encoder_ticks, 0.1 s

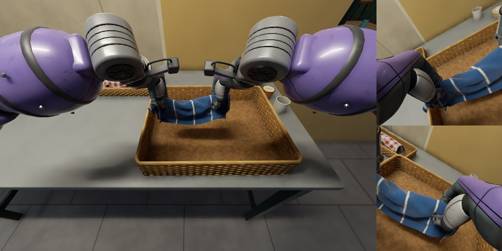R joints 110 44 -74 122 54 -86 77, 512 -80 177, 0 13 -99, 100 0 0, 2, tips 16 40 122, 21 57 124, 4 57 124, -12 54 122. L joints 106 41 -69 122 52 -91 79, 511 73 181, 1 -13 -99, -100 -4 0, 0, tips 15 -42 123, 21 -55 126, 4 -52 125, -13 -47 121. Torso joints 383. Base. Head 0 49. Camera 179 0 460, 66 0 -75, 0 -100 0
3299,2548,1206,3440,2664,1070,2930,2,16,40,122,21,57,124,4,57,124,-12,54,122,3259,2515,1260,3440,2641,1010,2942,0,15,-42,123,21,-55,126,4,-52,125,-13,-47,121,383,0,0,2048,2049,2602

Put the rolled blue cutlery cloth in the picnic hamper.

3299,2549,1206,3440,2665,1070,2929,0,16,45,121,21,52,123,4,57,124,-12,54,122,3260,2514,1260,3439,2641,1009,2943,0,18,-62,114,20,-40,119,4,-46,121,-13,-47,121,383,0,-9,2048,2049,2602
